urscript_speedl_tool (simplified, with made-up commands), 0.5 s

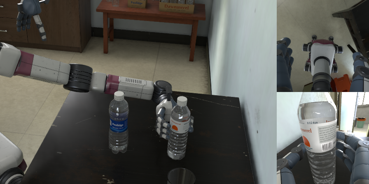R 156 755 991, 17 0 -98, -98 0 -17, 59, tips 0 -43 145, 23 34 147, 0 34 147, -23 34 147. L -417 632 1472, 0 100 0, 73 0 -69, 126, tips 0 76 145, 23 -74 147, 0 -74 147, -23 -74 147. Camera 860, 2 53 85, 100 -4 0

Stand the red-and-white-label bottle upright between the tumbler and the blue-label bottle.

right: speedl(in_tool([0.004, 0.000, -0.020, 0.00, 0.00, 0.00]), a=5)
right: rq_move(61)
right: set_thumb([0.000, -0.027, 0.001])
right: set_index([0.000, 0.042, 0.000])
right: set_middle([0.000, 0.042, 0.000])
right: set_ring([0.000, 0.042, 0.000])
left: speedl(in_tool([0.000, 0.000, 0.000, 0.00, 0.00, 0.00]), a=5)
left: rq_move(0)
left: set_thumb([0.000, 0.000, 0.000])
left: set_index([0.000, 0.000, 0.000])
left: set_middle([0.000, 0.000, 0.000])
left: set_ring([0.000, 0.000, 0.000])
